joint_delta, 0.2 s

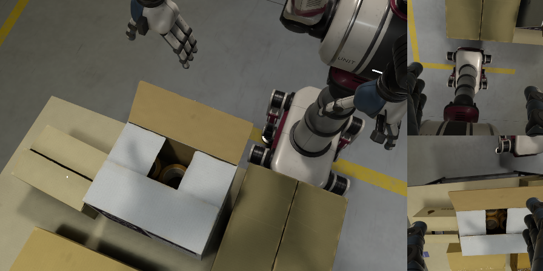R joints 153 -5 -66 79 -154 93 29, 378 -512 544, 0 0 -100, 1 100 0, 126, tips 0 -74 145, 23 73 147, 0 73 147, -23 73 147. L joints 139 7 82 81 138 97 -16, 387 -44 515, 0 0 -100, 0 -100 0, 126, tips 0 76 145, 23 -74 147, 0 -74 147, -23 -74 147. Torso joints 329. Camera 805 -236 1196, -36 -14 -92, -38 93 0

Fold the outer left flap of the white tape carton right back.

R498493509516516505554481t500511500i500489500m500489500r500489500 L500500500500499500499500
